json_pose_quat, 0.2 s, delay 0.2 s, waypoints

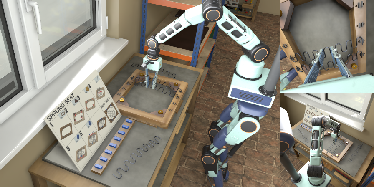R 541 150 96, 0 0 -100, 100 0 0, 26. Base. Camera 125 1468 1070, 27 -75 -60, -93 -38 5
{"arm": {"position": [0.541, 0.150, 0.096], "rotation": [0.000, 0.709, 0.705, 0.002], "gripper": 0.026}, "base": [0.000, 0.000, 0.000]}

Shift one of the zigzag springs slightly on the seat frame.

{"arm": {"position": [0.540, 0.149, 0.096], "rotation": [0.002, 0.712, 0.702, 0.001], "gripper": 0.018}}
